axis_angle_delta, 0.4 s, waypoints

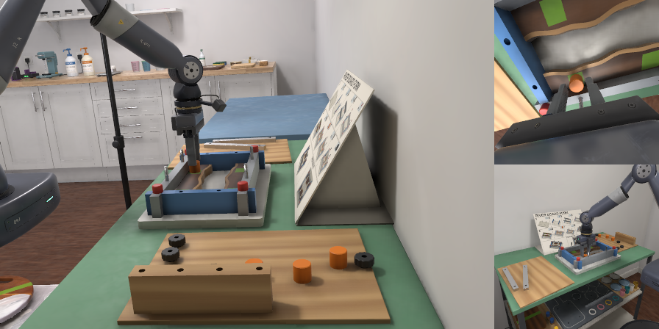R 461 293 78, -1 0 -100, 2 -100 0, 37. Base. Camera 736 -790 379, -12 95 -28, 99 11 -7

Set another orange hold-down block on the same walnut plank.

position: 2.0 -4.7 3.2; rotation: -0.02 -0.16 -0.99 0.7
base: 0.0 0.0 0.0
